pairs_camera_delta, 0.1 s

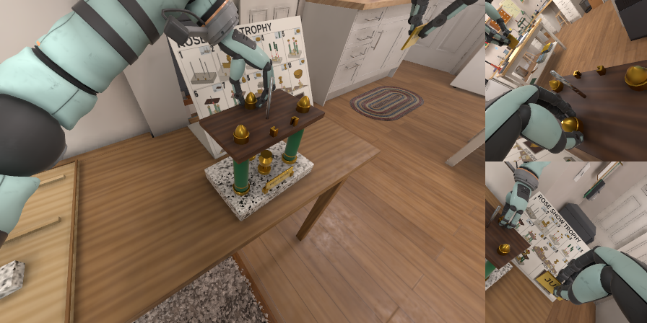R 260 -195 258, -10 56 82, -59 -70 40, 0, tips 12 34 104, 20 45 105, 5 46 105. L 16 -120 351, 0 67 74, -100 -2 2, 20, tips 13 -22 104, 21 -54 105, 5 -55 105. Base. Head 0 21. Camera 369, 0 -67 -74

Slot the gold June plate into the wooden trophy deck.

R: position x=+0 y=+0 z=+0 rotation rx=+0.0 ry=+0.1 rz=+0.0 grip=+1 thumb thumb_x=+3 thumb_y=+14 thumb_z=-5 index index_x=-1 index_y=-6 index_z=-2 middle middle_x=+0 middle_y=-6 middle_z=-3 | L: position x=+0 y=+0 z=+0 rotation rx=-0.6 ry=-16.2 rz=-17.7 grip=+2 thumb thumb_x=+0 thumb_y=+1 thumb_z=+0 index index_x=+0 index_y=-2 index_z=+0 middle middle_x=+0 middle_y=-2 middle_z=+0 | base forward=+0 left=+0 turn_left=+0.0
